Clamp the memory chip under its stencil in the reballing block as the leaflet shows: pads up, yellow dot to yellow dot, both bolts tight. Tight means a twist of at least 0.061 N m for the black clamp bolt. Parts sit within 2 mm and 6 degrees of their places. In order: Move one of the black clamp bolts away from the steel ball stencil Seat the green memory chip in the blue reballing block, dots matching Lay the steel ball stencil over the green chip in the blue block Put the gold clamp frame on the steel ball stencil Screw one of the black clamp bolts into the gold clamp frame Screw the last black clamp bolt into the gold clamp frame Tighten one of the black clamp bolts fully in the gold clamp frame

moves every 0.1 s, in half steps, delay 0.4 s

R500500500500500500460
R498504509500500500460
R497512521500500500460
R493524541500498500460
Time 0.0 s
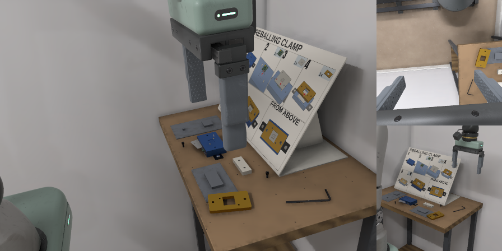C528 R505539326500600500474500597110e417479350

R488536563500498500465
R486546579500498500500
R485552592500498500500
R484556596500498500500
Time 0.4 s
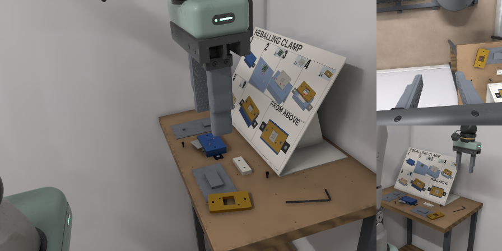C528 R504541329500600500474500597038e416479350

R482556597
R482556597500496500500
R483556599
R483556599502498500500
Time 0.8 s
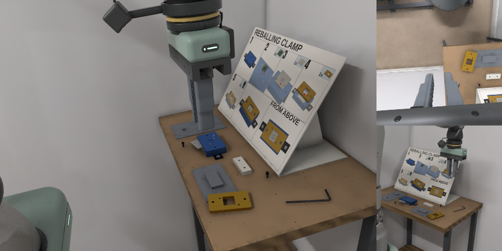C528 R501552348500600500473500596017e412478350

R483556599502498500500
R482558597
R483556599500496500500
R482556597
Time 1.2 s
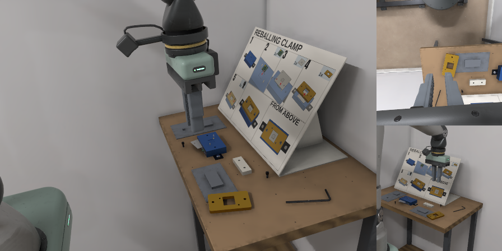C528 R497566373500600500471500596017e413478354

R484556596502498500500
R484556596502498500500
R483556599502496500500e522520565
R483558599
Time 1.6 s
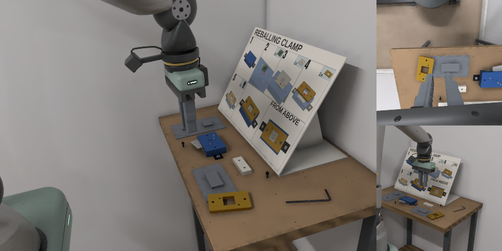C528 R494577392500600499469501595017e417480360

R482556597500498500500
R484556596500498500500
R485556598502496500500
R484558588
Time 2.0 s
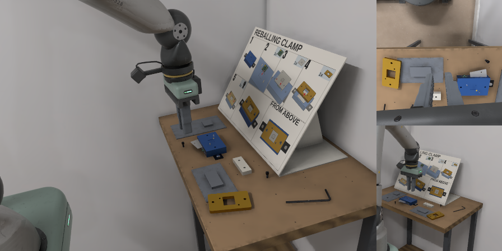C528 R489591416500600500467500594017e424485377

R486560571
R491552547
R497540521
R501526504
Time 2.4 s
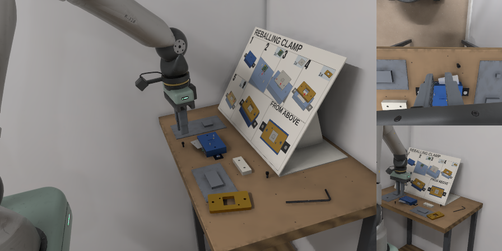C528 R486603435500600500465500594017e428490388

hold
hold
hold
hold
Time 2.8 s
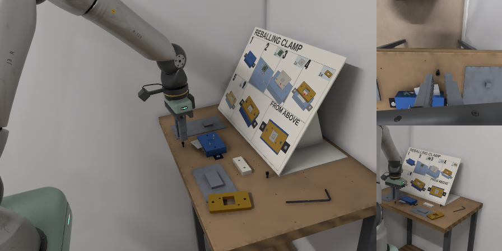C528 R485614444500600500465500594017e432498398

R500506498
R501514496500498500500
R501518498
R500516498
R498510500
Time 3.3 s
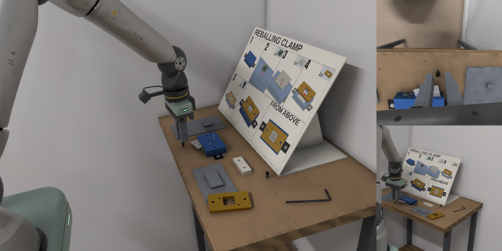C528 R485614444500600500465500594017e432498398

hold
R500500500
R500500500500500500490
hold
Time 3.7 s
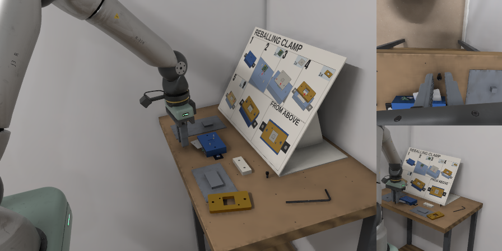C528 R485617443500600500464500593017e433499399

hold
R500500500500500500497
hold
hold
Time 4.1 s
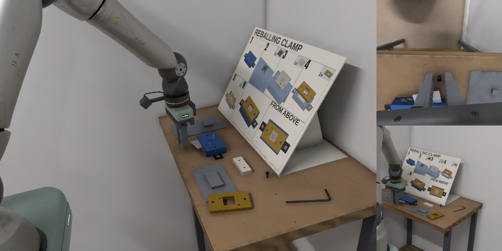C528 R485618443500600500464500593007e433499400

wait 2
R500490500
R500480500
R502468500
R511460502
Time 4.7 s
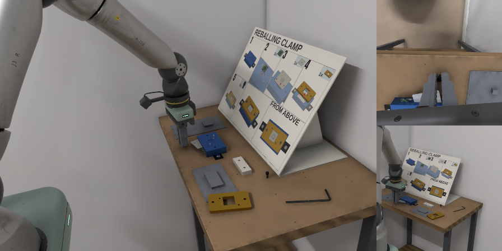C528 R485618443500600500464500593007e433499400

R544466512
R582480523
R604492528
R608500529e560560535
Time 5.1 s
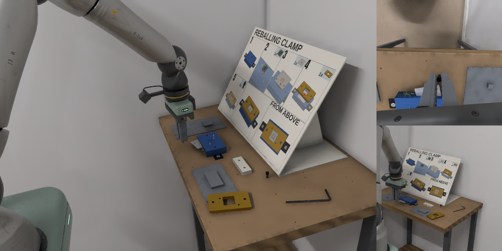C528 R486611443500600500464500593007e431497397

R595516526
R575532521
R544536512
R516534506
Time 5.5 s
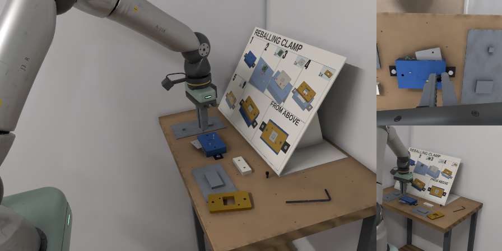C528 R507608449500600500464500593007e443506402

R500518502
hold
hold
hold
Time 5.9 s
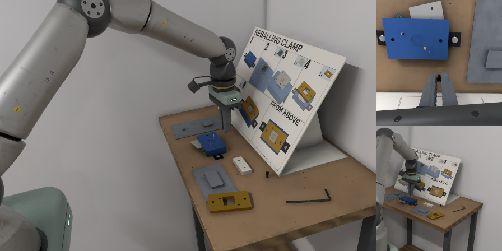C528 R517615452499600500464500593007e450515406

R500506500
R500512500
R500510500
hold
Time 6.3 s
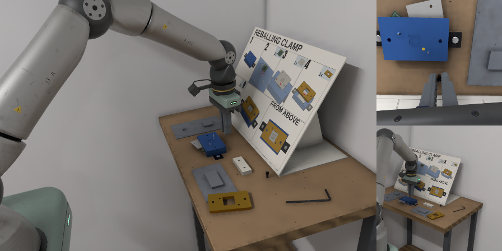C528 R517616452500600500464500593007e451516407

hold
R500500500500500500510
hold
hold
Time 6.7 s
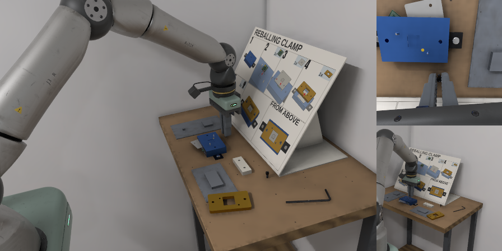C528 R517618452500600500464500593007e451517407

hold
hold
hold
R500488500
R495474497
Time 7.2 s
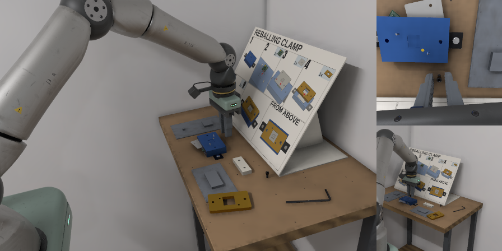C528 R517618452500600500464500593017e451517407

R474468486500498500500
R448470474498496500535
R425480463500494500500
R411496454500492500500
R415504455500492500500
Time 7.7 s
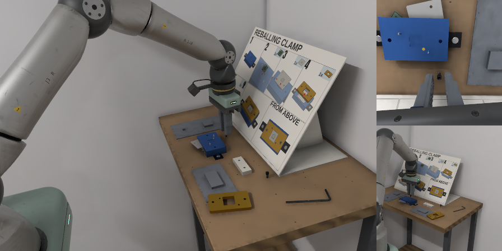C528 R516614451500600500464500593017e448513405

R427510464500492500500
R457518477
R484524492
R498518499
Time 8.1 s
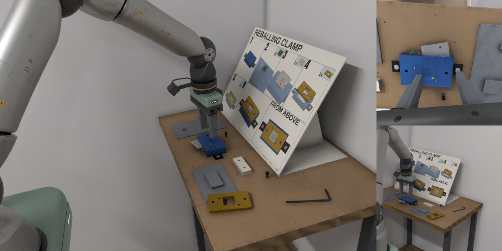C528 R499611443500600500459500591052e437500398

hold
R500500500
hold
R501498498498500500472
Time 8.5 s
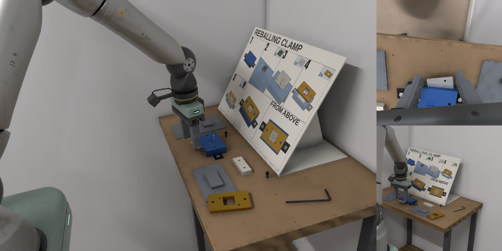C528 R491615439501600501457500590052e435498396

R506490490498504500500
R512480481500510500500
R519468469500516500500
R524464461500520500500
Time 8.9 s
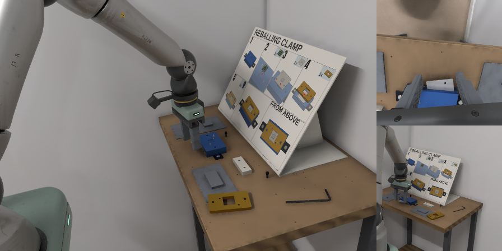C528 R491615438500600500457500590038e436498397

R524484461500518500500
R521510466500516500500
R514528480
R505532495
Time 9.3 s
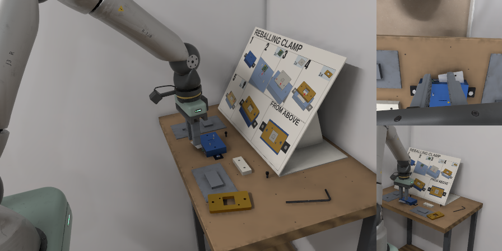C528 R495609432500600500467500594024e435495393

R500520500500502500500
hold
R500500500
hold
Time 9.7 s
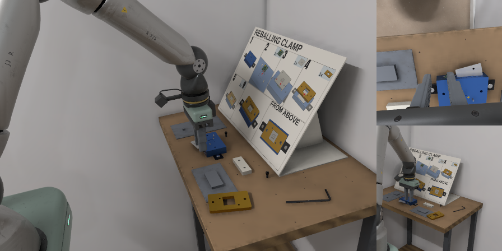C528 R498612427500600500474500597024e437496392

R500502500
R500506500
R500512500
R500514500
R500512500
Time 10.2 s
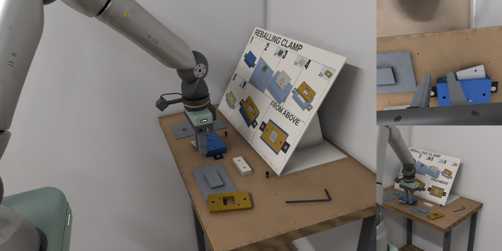C528 R498614427500600500475500597024e438497393

R500510500
R500508500
hold
hold
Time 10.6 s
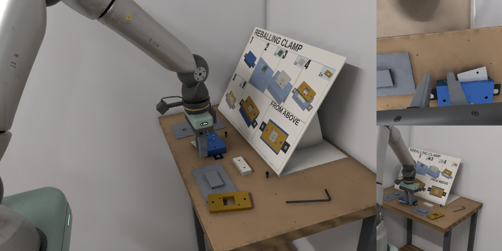C528 R498617427500600500475500597024e439498394

R500508498
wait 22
R499510496
R499512496
R499514496
R499516496
R499516494
hold
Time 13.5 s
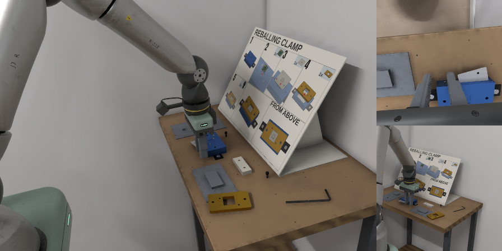C528 R498617427501600501475499597025e439498394

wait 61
R497518495
hold
R497520495497500503500
R496522493
hold
hold
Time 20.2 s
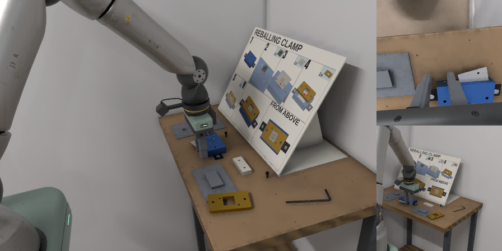C528 R498617427501600502474499597025e439498393

hold
hold
hold
hold
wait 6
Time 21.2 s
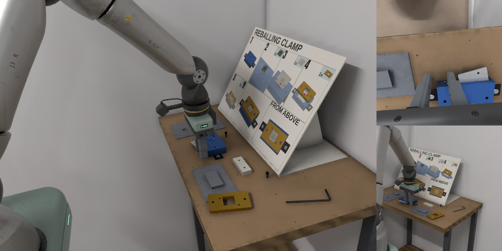C528 R498617427501600502474498597025e439498393

hold
hold
hold
hold
hold
hold
hold
hold
hold
hold
R496522493495498503500
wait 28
R496522493
hold
hold
hold
hold
hold
R496522493494500501500
hold
hold
hold
hold
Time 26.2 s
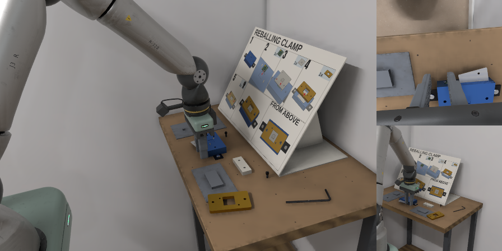C528 R498617427501600502473498596025e439498393

hold
hold
hold
hold
hold
R496522493495498503500
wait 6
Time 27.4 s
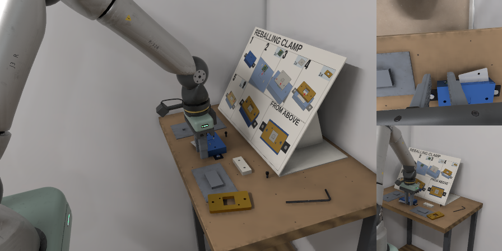C528 R498617427501600502472498596025e440498393

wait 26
R496522493
hold
hold
hold
hold
hold
hold
hold
hold
hold
hold
hold
hold
hold
hold
hold
hold
hold
hold
hold
hold
hold
hold
hold
hold
hold
R496522493494498501500
hold
R496522493495500503500
hold
hold
hold
hold
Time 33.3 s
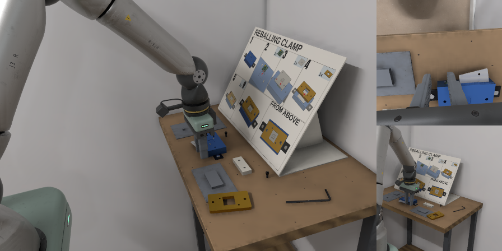C528 R498617427501600502471498596025e440498393

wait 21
R496522493
hold
hold
hold
hold
hold
hold
hold
hold
hold
R496522493495498503500
hold
R496522493494500501500
hold
hold
hold
